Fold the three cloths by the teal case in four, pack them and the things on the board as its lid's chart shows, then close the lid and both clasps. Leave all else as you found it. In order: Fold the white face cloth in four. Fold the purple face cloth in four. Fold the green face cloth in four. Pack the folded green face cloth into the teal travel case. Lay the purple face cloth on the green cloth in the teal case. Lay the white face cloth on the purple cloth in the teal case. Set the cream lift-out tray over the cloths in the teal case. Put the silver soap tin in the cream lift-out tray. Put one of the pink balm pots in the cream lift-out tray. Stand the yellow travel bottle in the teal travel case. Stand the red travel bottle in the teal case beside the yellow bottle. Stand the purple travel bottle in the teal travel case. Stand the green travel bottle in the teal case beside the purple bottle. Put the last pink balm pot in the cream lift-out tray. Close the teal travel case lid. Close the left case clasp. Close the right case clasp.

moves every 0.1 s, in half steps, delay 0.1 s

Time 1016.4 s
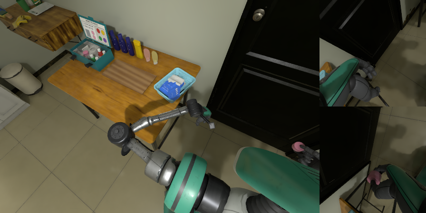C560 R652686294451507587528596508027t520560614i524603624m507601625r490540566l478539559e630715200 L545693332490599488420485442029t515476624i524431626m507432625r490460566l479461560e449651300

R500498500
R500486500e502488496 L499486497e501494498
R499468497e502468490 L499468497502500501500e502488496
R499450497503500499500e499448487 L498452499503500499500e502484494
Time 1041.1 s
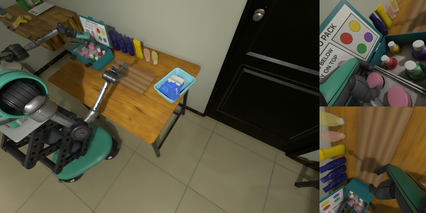C560 R411672424451507587528596507043t518550620i521607624m504610625r490540566l478539559e377683323 L351683501503599511408507461035t515477624i524427625m507428625r490457556l478458551e253649448

L500510500
L498510499
L498510499
L500500500
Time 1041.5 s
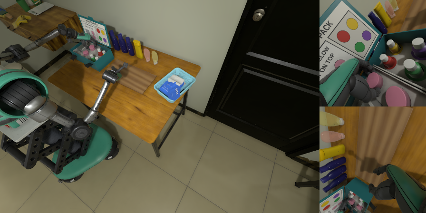C560 R411672424451507587528596507043t518550620i521607624m504610625r490540566l478539559e377683323 L351685501503599512408507461035t515477624i524427625m507428625r490457556l478458551e253650448

hold
hold
hold
hold
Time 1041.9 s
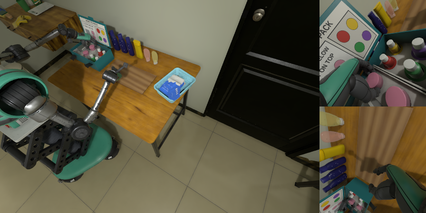C560 R411672424451507587528596507043t518550620i521607624m504610625r490540566l478539559e377683323 L351685501503599511408507461035t515477624i524427625m507427625r490457556l478458551e253650448

hold
Lt502482496
Lt501492498i499504499m500504499
L498500499t500501500i500499500m500499500
Lt500501500i500499500
Lt500501500i500498500m500498500
Lt500502500i500498500m500498500
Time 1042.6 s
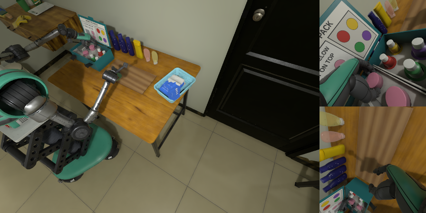C560 R411672424451507587528596507043t518550620i521607624m504610625r490540566l478539559e377683323 L351685501503599511408507461038t515479624i524425625m507426625r490457556l478458551e253650448

Lt500503500i500497500m500497500
Lt500503500
Lt500503500i500499500
Lt500503500i500501500m500498500
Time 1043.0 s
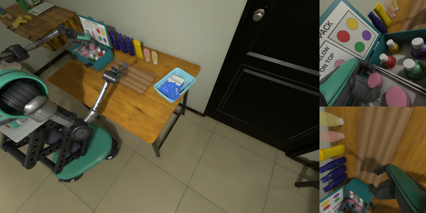C560 R411672424451507587528596508043t518550620i521607624m504610625r490540566l478539559e377683323 L351685501503599511408507461042t515480624i524422625m507424625r490457556l478458551e253650448

Lm500498500
hold
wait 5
L502488501t500501501
L500474500
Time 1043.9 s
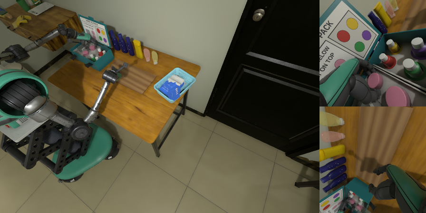C560 R411672424451507587528596507043t518550620i521607624m504610625r490540566l478539559e377683323 L351685501503599511408507461044t515482624i524423625m507423625r490457556l478458551e253650448

L501456498t500499500
L501444498500498500500t501500500m500501500r500502502l500501502
L502436496502492496500r500501504l500501503
L501438494501488494500t500501500r500502507l501503504
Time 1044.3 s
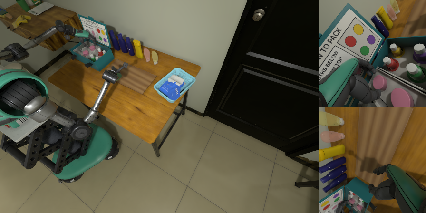C560 R411672424451507587528596508043t518550620i521607624m504610625r490540566l478539559e377683323 L351676501503599512409508460045t515483624i524423625m507422625r490458557l478459552e253647450

L499440491501484492500l501501505
L499440491501482492500i500499500r500500504
L498438488501482492500r500500502l500500503
L498440488501482492500r500500502
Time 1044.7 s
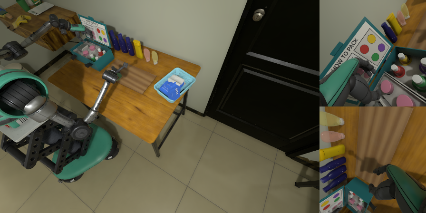C560 R411672424451507587528596507043t518550620i521607624m504610625r490540566l478539559e377683323 L351665499507599513414513451045t515483624i524423625m507423625r490459563l478461557e252646450

L499452491501486492500l500500502
L501466492501490494500r500500501
L500482496r500501501l501500501
L501492498500498500500
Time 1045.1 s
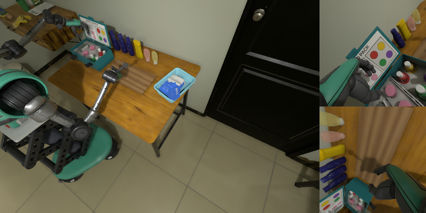C560 R411672424451507587528596508043t518550620i521607624m504610625r490540566l478539559e377683323 L351655497511598514420517443046t515484624i524423625m507423625r490459565l478461559e252644451

hold
hold
L500484500501496498500t500497500i500502500m500502500
L502464501502490494500t500492500i500508500m500507500
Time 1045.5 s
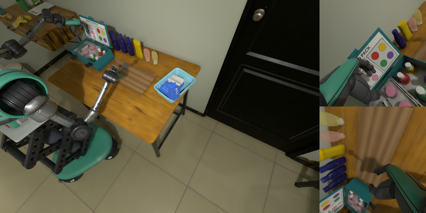C560 R411672424451507587528596507043t518550620i521607624m504610625r490540566l478539559e377683323 L351654497511598515421517442046t515484624i524423625m507423625r490460566l479461560e252644451

L507444503504486491500t500499500i500502500m500502500
L511434509505482489500t501491499i499504500m500504500r500500499l500500499e518474510
L517432516505478489500t500499500i500502500m500501500r500500501l501500500
L520440519507478490500t500497500i500504500m500504500l501500500
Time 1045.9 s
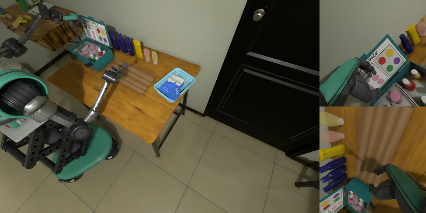C560 R411671424451507587528596508043t518550620i521607624m504610625r490540566l478539559e377682323 L353642499515597519429524434034t515477624i523428625m507428625r490460565l479461559e256639453

L523452523507480490500t500498500i500504500m500504500r500500501l500500501
L524460525506482492500t500497500i500504500
L531468535505486493500t500493499r500500499l500500499
L538472542504488495500t501481495i499509498m499508498r500500497l500500497
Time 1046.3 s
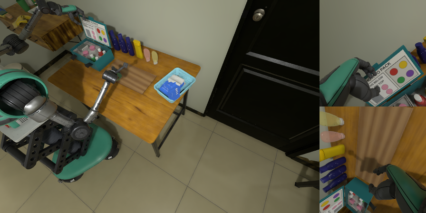C560 R411672424451507587528596507043t518550620i521607624m504610625r490540566l478539559e377683323 L358632504519595524441531425027t515474624i524433625m507432625r490460566l479461560e264635454

L541480548503490497500t499500500i500501500m499500500r500500499l501500500
L537488551503490497500t501493498i499505499m500505499r500500499l500500499
L530500543t499510502i501496501m501497501r500500502l500500502
L519508532503498499500t500506502l500500501
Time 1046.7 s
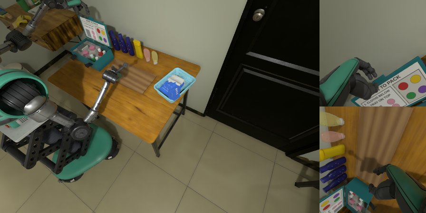C560 R411672424451507587528596507043t518550620i521607624m504610625r490540566l478539559e377683323 L366629513519594527446533422016t515466623i523437625m506435624r490460565l479461559e272631453

L508508517
Lm500499501
hold
hold
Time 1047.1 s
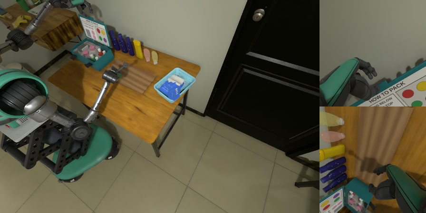C560 R411672424451507587528596507043t518550620i521607624m504610625r490540566l478539559e377683323 L368630517519594528447534422024t515472625i524434625m507433625r490460566l479461560e275629453

L498502499t500498500
L498506499t500493499i499502500m500503499r500500499l500500499
L498510499t500498500i500502500m500503500r500499500l501500500
L499512497t500496499i500502500m500503499r500500499
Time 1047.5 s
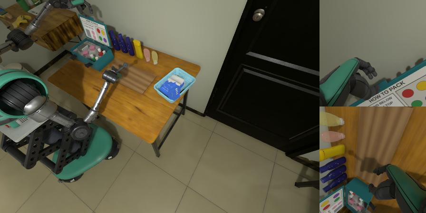C560 R411672424451507587528596507043t518550620i521607624m504610625r490540566l478539559e377683323 L368631517519594528447534422019t515469624i524435625m507435625r490460566l478461559e275630453

L499512497t500502500m500501500r500500501
L499512497
L499512497
L499512497
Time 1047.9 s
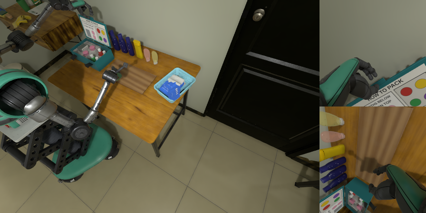C560 R411672424451507587528596507043t518550620i521607624m504610625r490540566l478539559e377683323 L368633517519594528447534422018t515469624i524436625m507436625r490460566l479461560e274631453

L499510497
L499510497r500500499
L499512497
L499512497
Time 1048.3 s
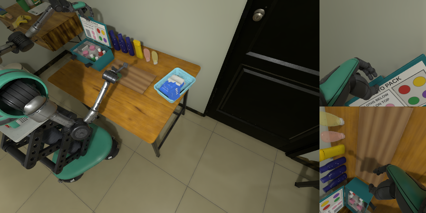C560 R411672424451507587528596507043t518550620i521607624m504610625r490540566l478539559e377683323 L368636516519594528447534422019t515470624i524436625m507436625r490460566l479461560e273633452

L499510497
L499510497
L498510499
hold
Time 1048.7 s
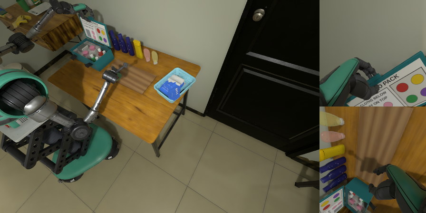C560 R411672424451507587528596507043t518550620i521607624m504610625r490540566l478539559e377683323 L368638516519594528447534422019t515470624i524436625m507436625r490460566l479461560e273635452

hold
hold
L499498497503500499500
L496498494
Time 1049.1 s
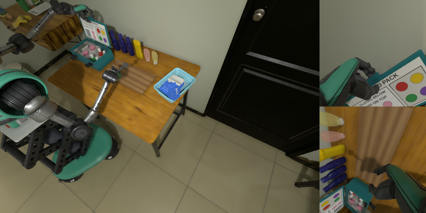C560 R411672424451507587528596507043t518550620i521607624m504610625r490540566l478539559e377683323 L368639516519594528447534422019t515470624i524436625m507436625r490460566l479461560e273635452

L493498491e485502505
L494496489501500498500
L494496489503500499500
L494496489503500499500
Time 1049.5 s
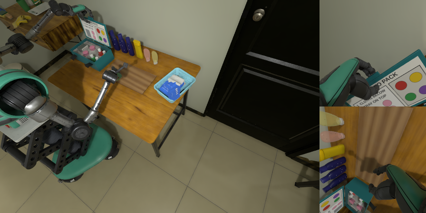C560 R411672424451507587528596507043t518550620i521607624m504610625r490540566l478539559e378683324 L366638514520593530448536423019t515470624i524436625m507436625r490460566l479461560e270636453

L492496488503500499500
L492496488
L493498491501500498500m499500500
L493500491503500497500
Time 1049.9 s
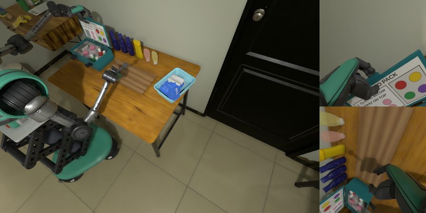C560 R411672424451507587528596508043t518550620i521607624m504610625r490540566l478539559e378683324 L365638512521593531448538423019t515470624i524436625m507436625r490460566l479461560e268637453

L493500491
L492500488503500499500
L492498488m501500500
L494500489501500498500
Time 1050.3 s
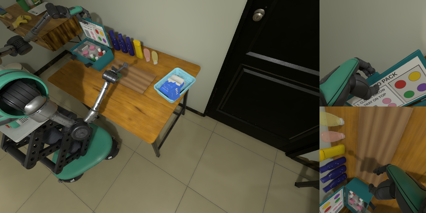C560 R411672424451507587528596507043t518550620i521607624m504610625r490540566l478539559e378683323 L364638510522592533449540424019t515470624i524436625m506436625r490460566l479461560e266639452

L494500489503500499500
L493500491503500499500
L493498491503500499500
L493500491501500498500
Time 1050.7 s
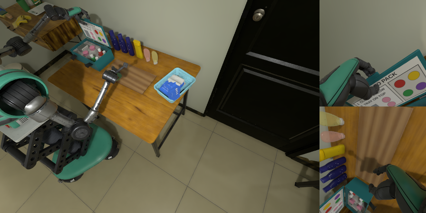C560 R411672424451507587528596507043t518550620i521607624m504610625r490540566l478539559e378683323 L362638508523591535449542425019t515470624i524436625m507436625r490460566l479461560e263640452

L492500488501500498500
L492500488503500499500
L492500488503500497500
L494500489
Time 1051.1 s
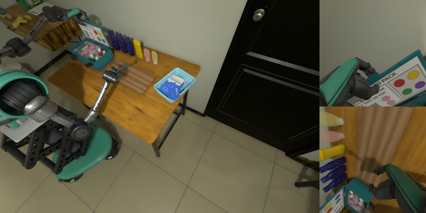C560 R411672424451507587528596507043t518550620i521607624m504610625r490540566l478539559e378683323 L361638506524590536450543425019t515470624i524436625m507436625r490460566l479461560e261642452

L494500489503500499500
L493500491503500499500
L493502491
L493500491503500499500
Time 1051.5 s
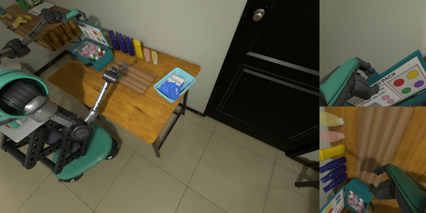C560 R411672424451507587528596507043t518550620i521607624m504610625r490540566l478539559e378683323 L360638504525589538450545426019t515470624i524436625m507436625r490460566l479461560e259643451

L492502488503500499500
L492502488503500499500
L493502491
L493502491503500499500
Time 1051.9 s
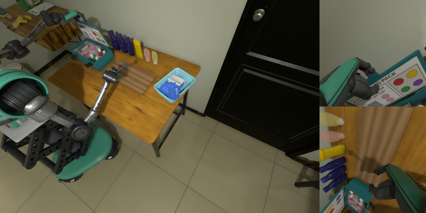C560 R411672424451507587528596507043t518550620i521607624m504610625r490540566l478539559e378683323 L358639502526588539451547427019t515470624i524436625m507436625r490460566l479461560e257645451

L493502491
L494502489503502497500
L495502491
hold
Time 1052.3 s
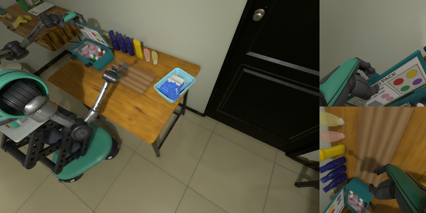C560 R411672424451507587528596507043t518550620i521607624m504610625r490540566l478539559e378683323 L357639500528587541451549428019t515470624i524436625m507436625r490460566l479461560e255646450

hold
hold
L495502491
L489506485503498497500
L484510476506498496500e473510493
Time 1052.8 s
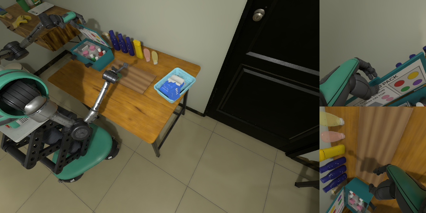C560 R411672424451507587528596507043t518550620i521607624m504610625r490540566l478539559e378683323 L356640499528587541451549428020t515470624i524436625m507436625r490460566l479461560e253646450

L480514470506500496500
L477516466507500494500
L477520466507500494500
L481522468509500495500
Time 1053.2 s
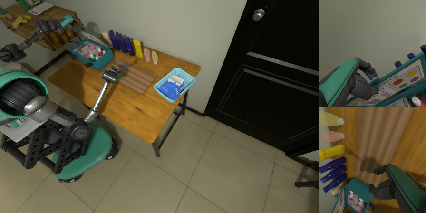C560 R411672424451507587528596508043t518550620i521607624m504610625r490540566l478539559e377683323 L352642493530584545453554430020t515471624i524436625m507436625r490460566l479461560e247649448

L480524470509500495500
L480526470507500494500
L482526471506500496500
L482528471508500497500
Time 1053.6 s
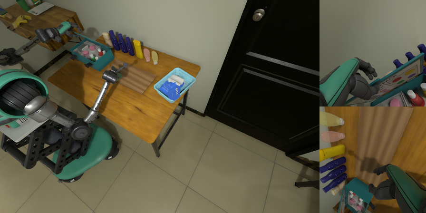C560 R411672424451507587528596507043t518550620i521607624m504610625r490540566l478539559e377683323 L348648486534579550456561434020t515471624i524436625m507436625r490460566l479461560e239655443

L483530473509500495500
L483530473509500495500t500499500
L484530476509500495500e469510480
L484532476509500495500
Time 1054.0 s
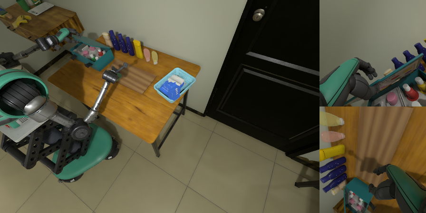C560 R411672424451507587528596507043t518550620i521607624m504610625r490540566l478539559e377683323 L344654481537575555458566438020t515471624i524436625m507436625r490460566l479461560e232658438

L486534477509502495500
L486536477507502494500t500498500
L487536479507500494500
L488538482509500495500
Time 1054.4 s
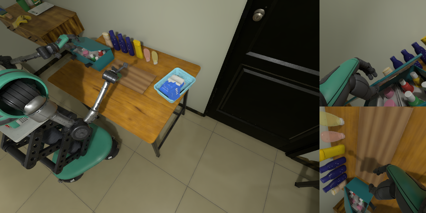C560 R411672424451507587528596507043t518550620i521607624m504610625r490540566l478539559e377683323 L342660477540571558461571441020t515471624i524436625m507436625r490460566l479461560e228660435

L490536483508500497500
L490530487506500496500
L493522491
L496514494503500499500
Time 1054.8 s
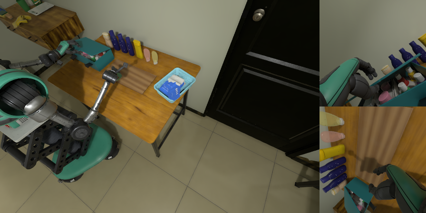C560 R411672424451507587528596507043t518550620i521607624m504610625r490540566l478539559e377683323 L340667474542566562463575445019t515470625i524436625m507436625r490460566l479461560e224663430

hold
hold
hold
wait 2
L500496500
